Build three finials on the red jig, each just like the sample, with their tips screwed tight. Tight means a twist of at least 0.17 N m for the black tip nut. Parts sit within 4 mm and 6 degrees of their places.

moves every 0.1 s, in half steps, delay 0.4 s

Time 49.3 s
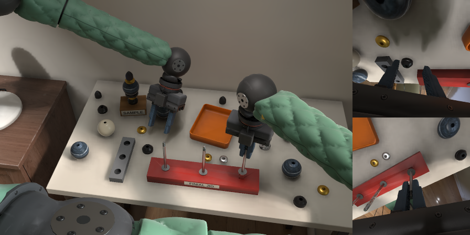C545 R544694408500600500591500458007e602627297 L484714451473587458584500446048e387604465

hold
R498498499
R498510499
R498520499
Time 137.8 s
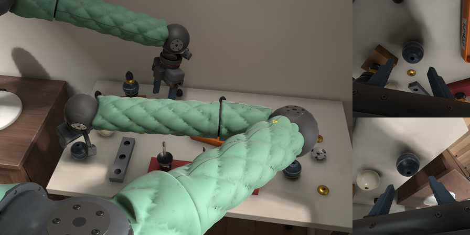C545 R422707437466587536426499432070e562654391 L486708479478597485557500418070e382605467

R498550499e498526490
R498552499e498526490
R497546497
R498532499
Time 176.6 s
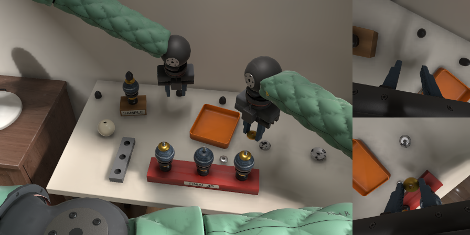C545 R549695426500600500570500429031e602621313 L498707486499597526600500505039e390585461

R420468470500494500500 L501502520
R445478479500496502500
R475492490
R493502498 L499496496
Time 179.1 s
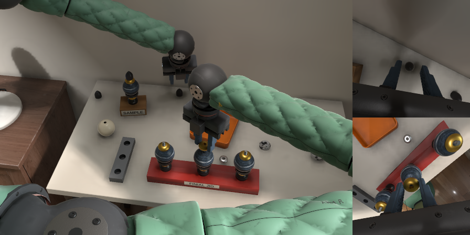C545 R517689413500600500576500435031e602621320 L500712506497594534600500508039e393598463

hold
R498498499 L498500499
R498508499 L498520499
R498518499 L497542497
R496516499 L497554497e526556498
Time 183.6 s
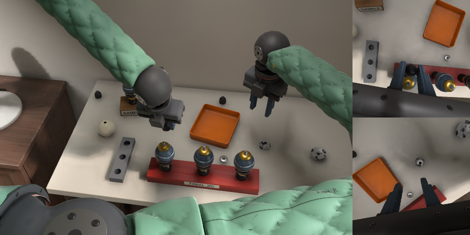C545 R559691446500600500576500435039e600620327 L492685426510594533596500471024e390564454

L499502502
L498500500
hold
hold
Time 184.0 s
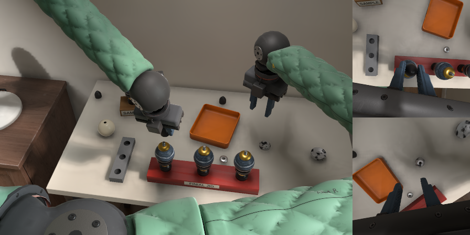C545 R559691446500600500576500435039e600620328 L491684421511594532595500469024e391563453

hold
hold
L496500493
L494500485
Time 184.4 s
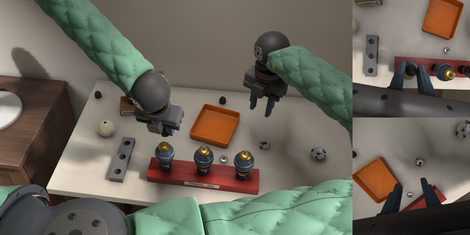C545 R559691446500600500576500435039e600620327 L491684422511594533595500469024e392563453

L491502480
L491504482
L495506487
L496504493
L497506495
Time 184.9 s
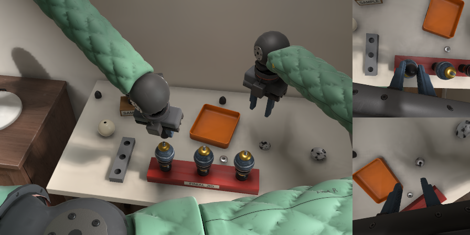C545 R559691446500600500576500435039e600620327 L491685420511594533595500469024e392564453

L497506497
L498508499e512508499
L498508499e512510499
L497508497e509516504
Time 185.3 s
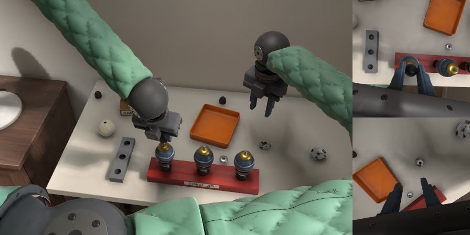C545 R559691446500600500576500435039e600620327 L490686418511594533595500469024e393564453

L497508497
hold
hold
hold
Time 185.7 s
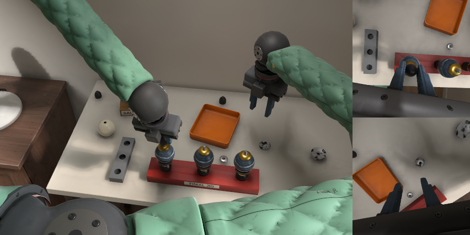C545 R559691446500600500576500435039e600620327 L490689418511594533595500469024e395565453

L498498499500500500515
L498498499500500500512
hold
hold
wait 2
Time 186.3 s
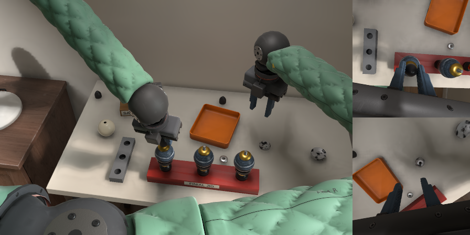C545 R559691446500600500576500435039e600620327 L490690418511594533595500469024e395566453

L498498499496500501500
L497498497488500503500
L497500497481500505500
L497500497475500508500
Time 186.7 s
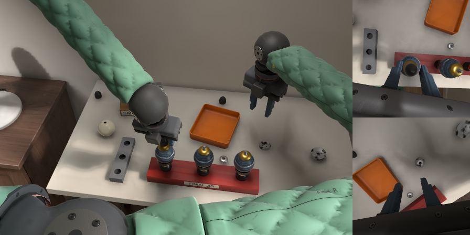C545 R559691446500600500576500435039e600620327 L490690418511594533595500469036e395566453

L495500497471500509500
L495500495469500510500
L497498495475500508500e484542518
L497498495481500507500
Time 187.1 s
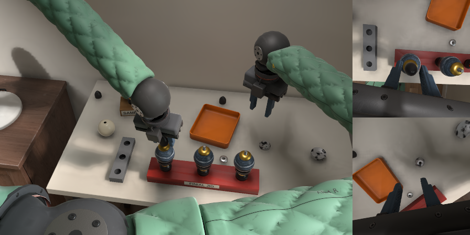C545 R559691446500600500576500435039e600620328 L490690418508597523595500469036e392568455

L497498495488476503500
L497498497494434501500e506506500
L498496499498402500500
L498496499500390500500e515486492
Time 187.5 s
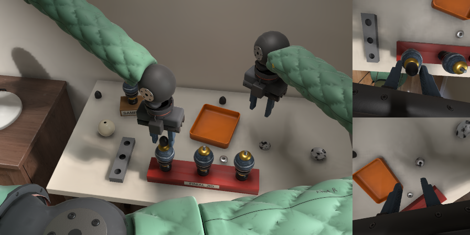C545 R559691446500600500576500435039e600620327 L490691417501600504595500469036e387576460

L498498499500386498500
L498496499502384500500e519478487
L498498499500408500500
L498496499500448500500
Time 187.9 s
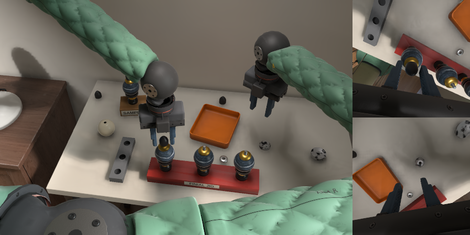C545 R559691446500600500576500435039e600620327 L490691417500600500600500510036e387576460

hold
R496496499
L498498499500502500478
hold
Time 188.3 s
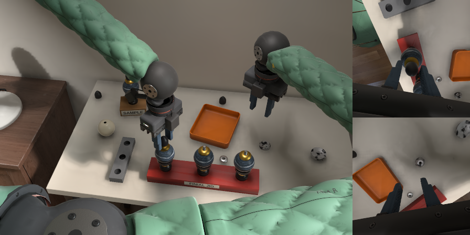C545 R559691446500600500576500435039e600620327 L489691417500600500560500580036e389570457

hold
hold
hold
hold
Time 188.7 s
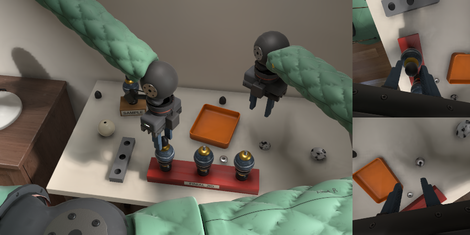C545 R559691446500600500576500435039e600620327 L489691417500600500559500581036e389570457

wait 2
L498498499500544498500e502522508
L498498499500592498500
L498498499502612500500e494542516
L498498499502614500500e497538513
L498498499500616500500
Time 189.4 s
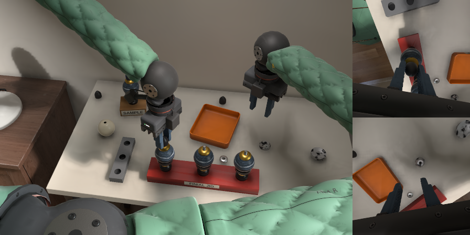C545 R559691446500600500576500435039e600620327 L489691417500600500559500581024e389570457

L498498499500614500500e495538514
L497498497500612500500
L497498497500616500500e497534511
L498498499500614500500
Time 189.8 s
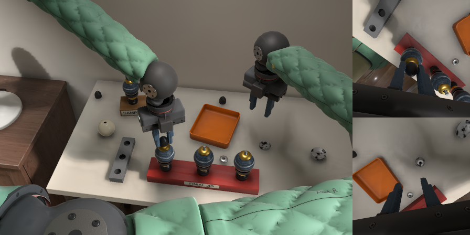C545 R559691446500600500576500435039e600620327 L489691417500600500598500521024e387575459

L498498499500616500500e500532508
L498498499500614500500
L497498497500614500500e503528505
L497498497500616500500
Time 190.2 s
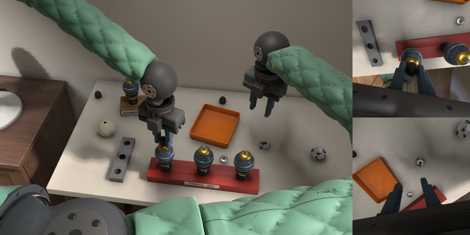C545 R559691446500600500576500435039e600620327 L489691417500600500587500451024e385580462

L497498497500612500500e501528506
L496498499500614500500
L498498499500614502500e501526506
L498498499500614502500
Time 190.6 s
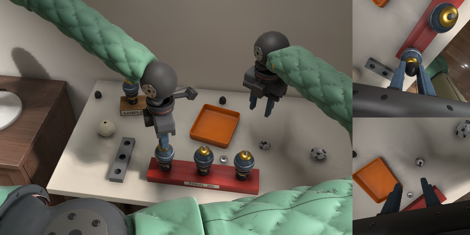C545 R559691446500600500576500435039e600620327 L490691417500600500512500401024e383584463

L498498499500614502500e507520502
L496498499500616500500
L496498499500614500500e503520503
L496498499500614500500
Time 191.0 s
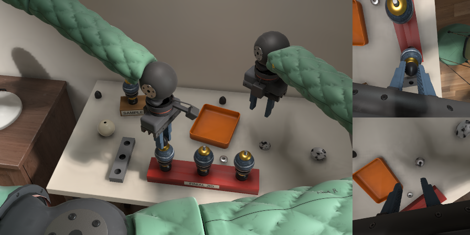C545 R559691446500600500576500435039e600620327 L490691417501600500435500424024e382588464

L498498499500614502500e507520502
L498498499500616502500
L498498499500616500500e508518500
L498498499500614500500
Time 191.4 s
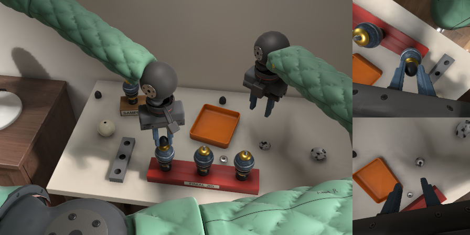C545 R559691446500600500576500435039e600620327 L490691417500600500401500486024e381591465

L498498499502614500500e506514500
L498498499500614500500
L498498499500606500514e501520504
L498498499500568500512
